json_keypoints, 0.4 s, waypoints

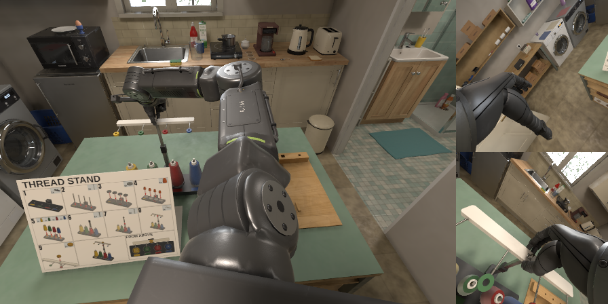R 432 -673 299, -1 1 -100, 24 -97 -1, 21, tips 12 22 104, 19 55 105, 6 55 105, -8 36 47, -18 32 45. L 447 157 581, 0 0 -100, -100 0 0, 81, tips 13 10 103, 18 -89 104, 3 -90 105, -11 -90 102, -24 -88 86. Base. Head -80 42. Camera 67 -84 727, 13 -73 -67, -98 -17 0
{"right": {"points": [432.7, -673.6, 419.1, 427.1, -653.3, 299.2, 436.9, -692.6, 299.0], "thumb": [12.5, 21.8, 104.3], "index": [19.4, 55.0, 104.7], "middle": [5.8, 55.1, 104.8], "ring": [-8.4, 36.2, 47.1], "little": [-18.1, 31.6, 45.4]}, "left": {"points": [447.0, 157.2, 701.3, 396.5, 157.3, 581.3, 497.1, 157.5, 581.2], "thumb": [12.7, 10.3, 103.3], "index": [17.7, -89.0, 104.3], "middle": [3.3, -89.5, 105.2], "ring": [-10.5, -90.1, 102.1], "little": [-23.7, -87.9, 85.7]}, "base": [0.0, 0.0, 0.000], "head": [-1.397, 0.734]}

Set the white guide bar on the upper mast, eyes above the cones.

{"right": {"points": [432.7, -674.1, 419.3, 425.2, -646.5, 299.5, 438.7, -700.3, 299.2], "thumb": [12.4, 13.5, 104.4], "index": [19.4, 63.5, 104.8], "middle": [5.8, 63.8, 105.0], "ring": [-8.4, 35.7, 49.1], "little": [-17.4, 31.6, 46.9]}, "left": {"points": [446.5, 157.4, 701.5, 396.0, 157.5, 581.5, 496.6, 157.6, 581.4]}, "base": [0.1, 0.1, 0.000]}
